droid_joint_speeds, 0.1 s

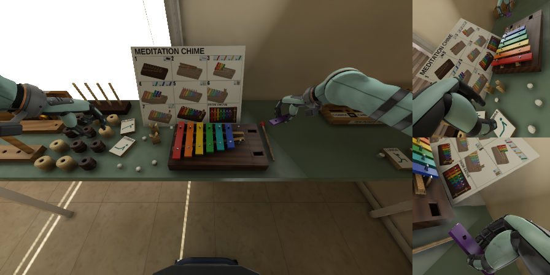R joints 78 77 -57 93 102 -62 25, 633 -284 866, 1 0 -100, 88 47 0, 20, tips 13 22 105, 18 54 105, 3 54 106. L joints 67 105 -41 120 122 -61 20, 492 301 950, 0 0 -100, -82 58 0, 17, tips 12 -19 105, 12 -60 106, 5 -37 62. Torso joints 133. Base. Head 0 34. Camera 227 0 1234, 64 0 -77, 0 -100 0

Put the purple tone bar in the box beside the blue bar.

[0.01, -0.12, 0.11, 0.03, 0.38, -0.13, -0.62, 0.94, 0.000, 0.000, 0.000, 0.000, 0.000, 0.000, -0.001, -0.012, -0.002, 0.00, -0.01, 0.00, 0.00, 0.00, -0.01, 0.01, 0.79, 0.000, 0.000, 0.000, 0.000, 0.000, 0.000, 0.000, 0.000, 0.000, 0.000, 0.000, 0.000, 0.00, 0.00, 0.00]
